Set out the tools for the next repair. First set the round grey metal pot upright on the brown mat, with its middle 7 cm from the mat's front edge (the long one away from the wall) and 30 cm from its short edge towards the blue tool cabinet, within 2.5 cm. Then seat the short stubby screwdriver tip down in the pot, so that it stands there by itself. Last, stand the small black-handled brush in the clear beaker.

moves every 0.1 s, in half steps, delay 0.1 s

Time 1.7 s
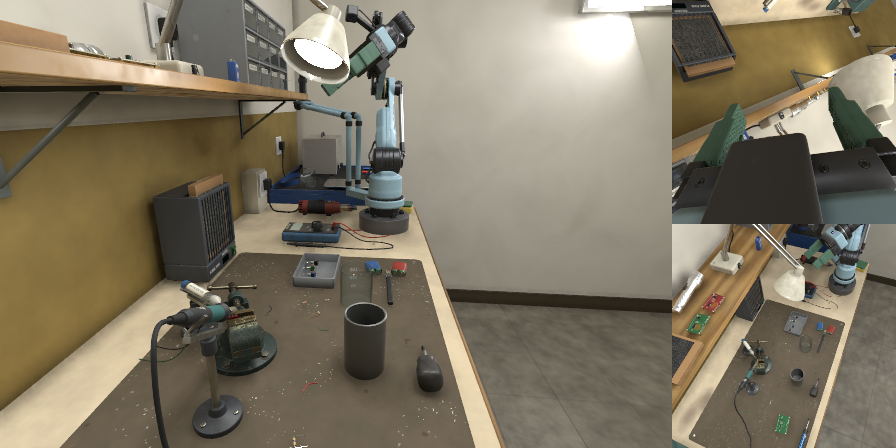C519 R502493437437552443547468418094

hold
R505510491502500499500
R510524478507498498500
R520542458511496497500
R529558442516494496500
R536570431518494497500
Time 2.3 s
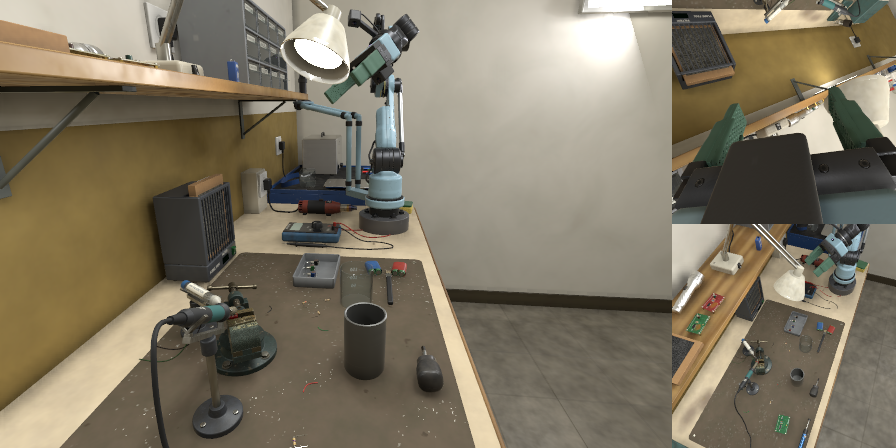C519 R505500430439557446549473417094

R537576427518494497500
R537576425516494496500
R536574423516494496500
R534572422514496496500
R534574422514496496500
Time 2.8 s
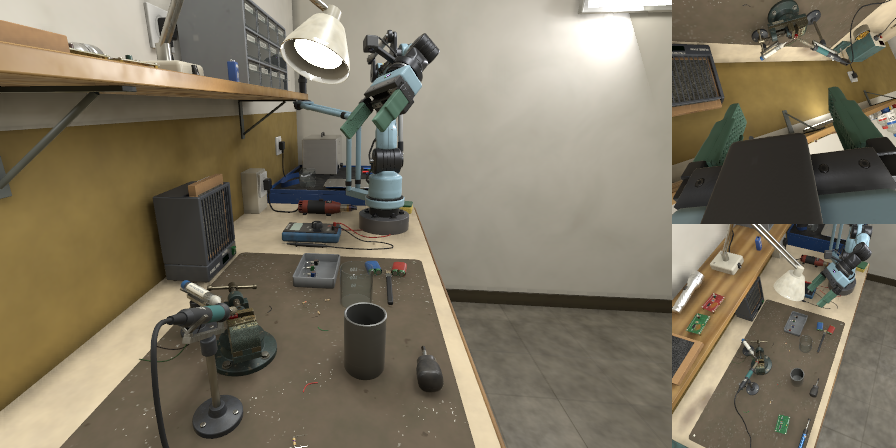C519 R514519411443566452552483416094

R532574422514496496500
R528572421514496496500
R525570418512496495500
R521570417511496497500
R517572416511496497500
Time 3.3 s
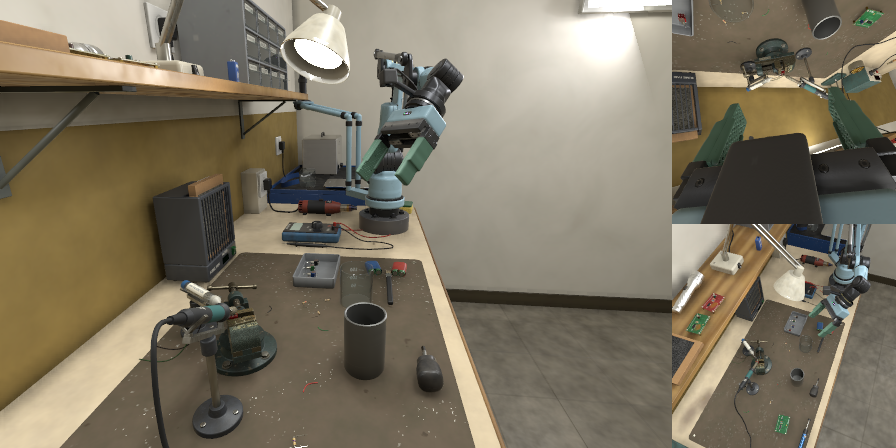C519 R521537390447573458554491416094

R511572416511498497500
R505574416511498497500
R500574417509496498500
R497572422509496498500
R493568428507496498500
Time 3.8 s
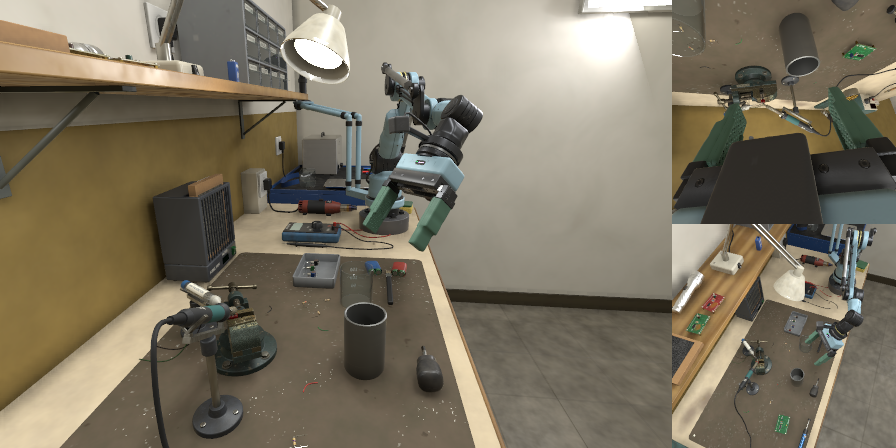C519 R522556370449578464556498417094

R489558443504496499500
R490546460504494499500
R494528478
hold
R499502498
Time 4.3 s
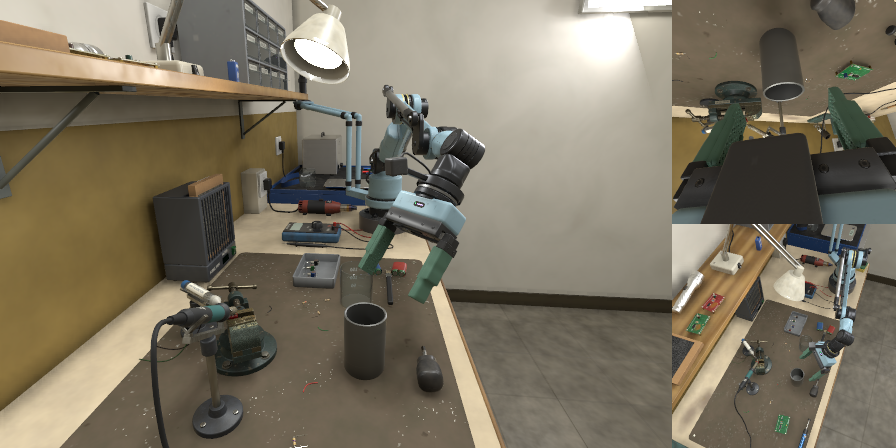C519 R520566361450580465558500418094

R500500500
hold
R498502499
R490514493
R478530488
R468548481
R463556475
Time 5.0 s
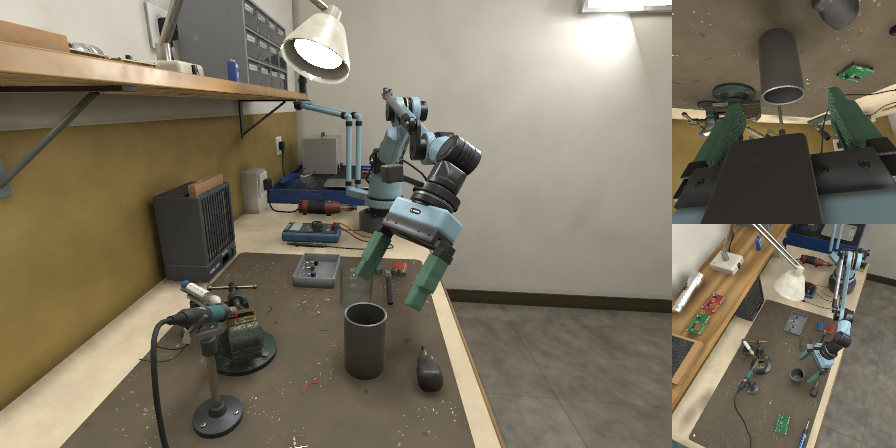C519 R517570359450580465558500418094

R465556476
R472546482
R479534486
R484524489
R491514493
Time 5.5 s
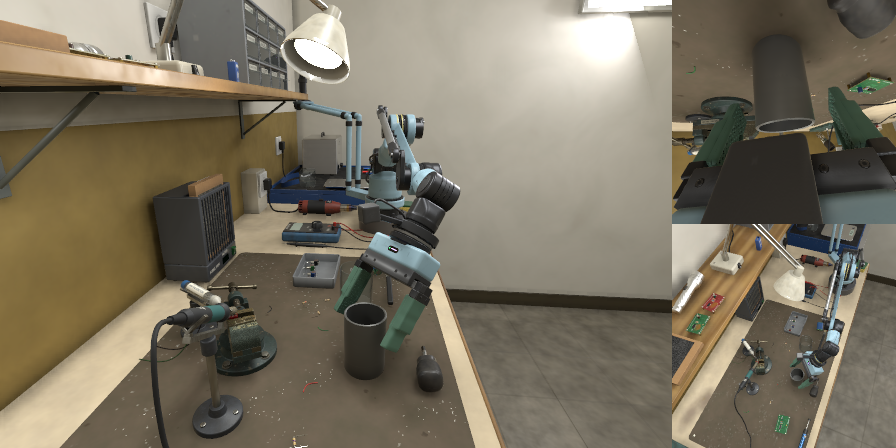C519 R509581354450580465558500418094

hold
hold
R500500500500500500460
R500500500500500500460
R500500500500500500460
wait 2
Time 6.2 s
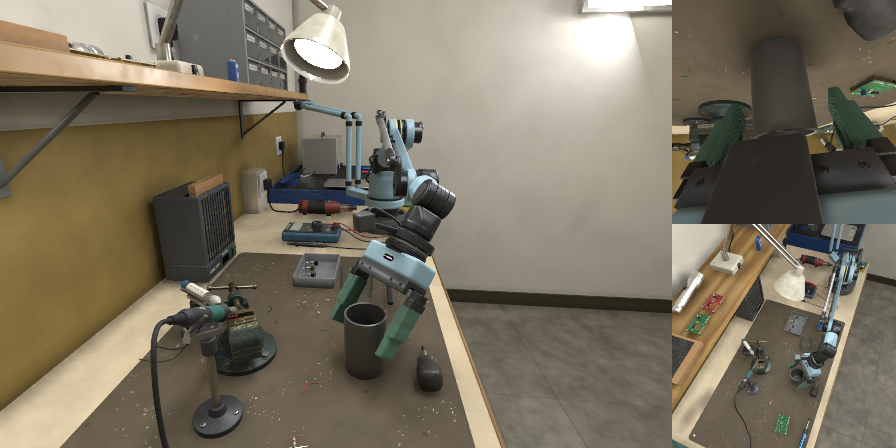C519 R509583354451580465558500418083

R500500500500500500460
R500500500500500500460
R500500500500500500490
R500500500500500500490
R500500500500500500490
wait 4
R507488510
R518476526
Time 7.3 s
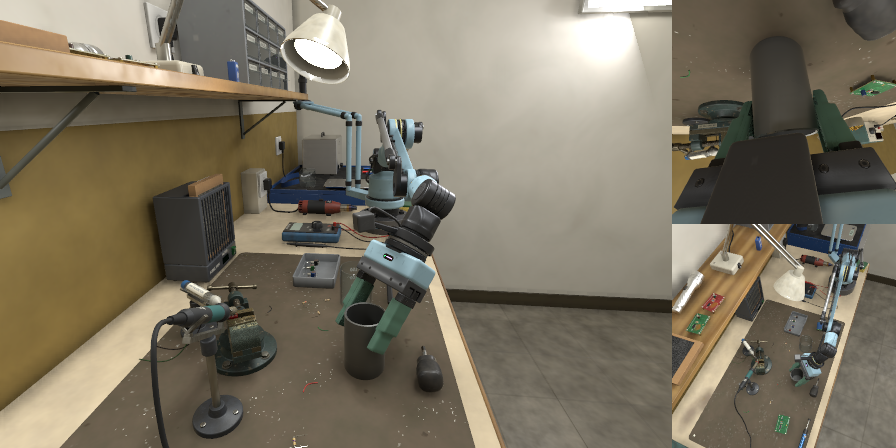C519 R509583354451580465558500418062

R535478545
R549488563
R557496572
R556500574
R550506568502498501500
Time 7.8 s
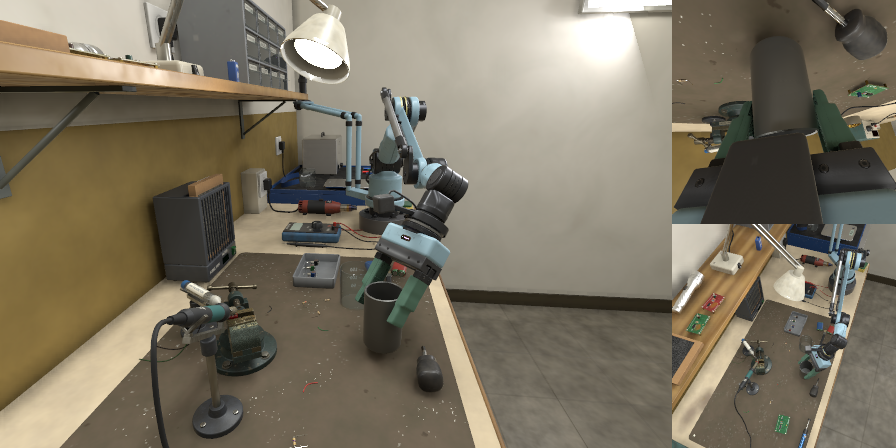C519 R519579367451579464558500419062

R540510559
R524514540500500500500
R513516520
R504512507
R501506502500500500514
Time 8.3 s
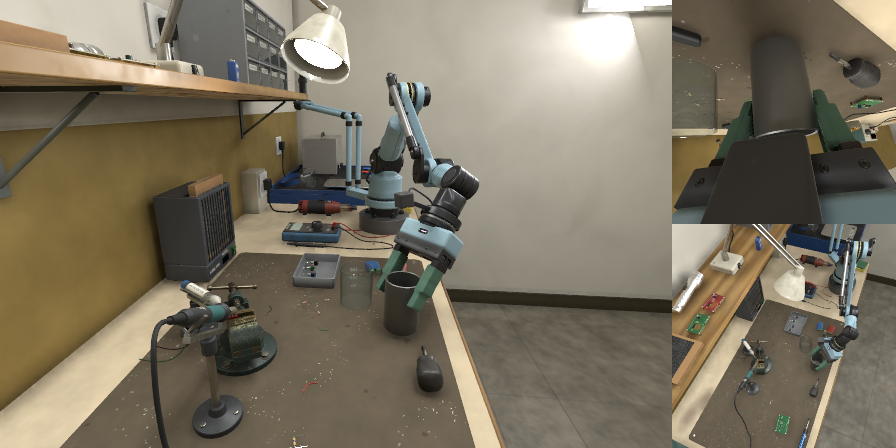C519 R527582378451579464559500419062

hold
hold
hold
hold
hold
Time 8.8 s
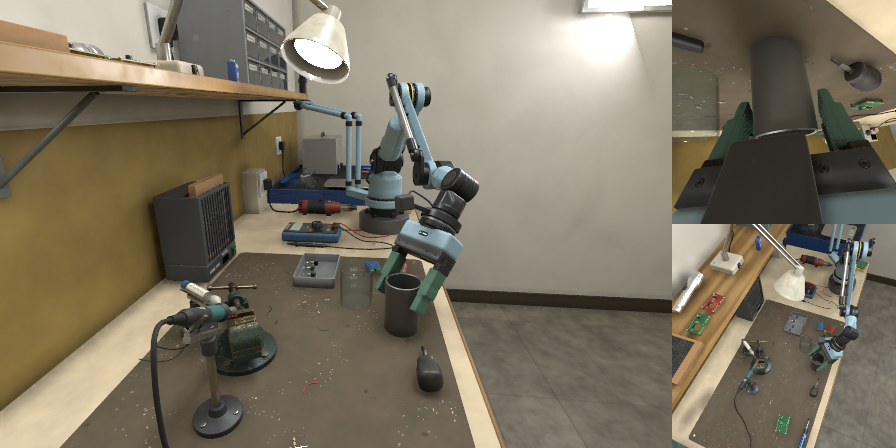C519 R527583378451579464559500419076

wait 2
R502478501
R505454504502502499500
R510430507506510493500
R514420510507520490500
R516428511508528486500
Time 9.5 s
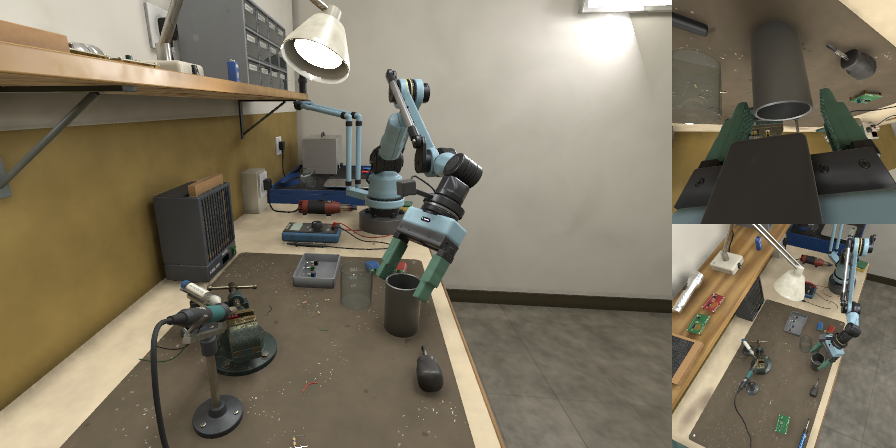C519 R528573379451581468555500416076

R516446511509532482500
R514462508509534482500
R513472506507536481500
R513478506505536481500
R512484503505536481500
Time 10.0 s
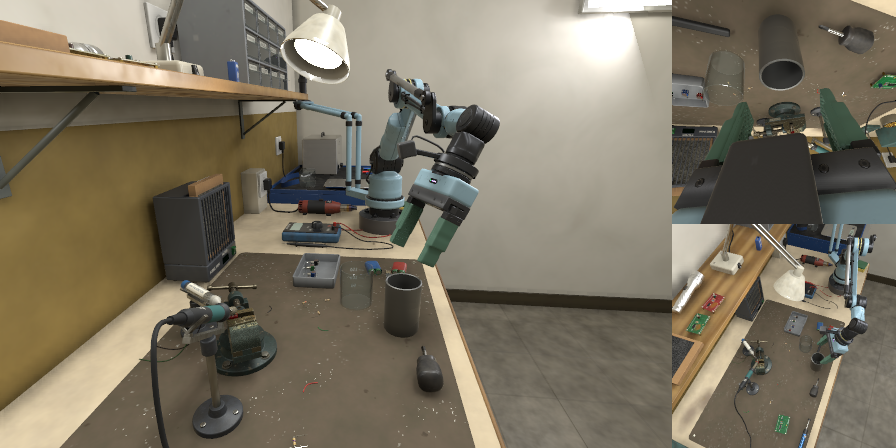C519 R532561381458590487529500404076

R512486503503536482500
R512488501503536482500
R515492500502536480500
R513494497500536479484
R511496497499536481500
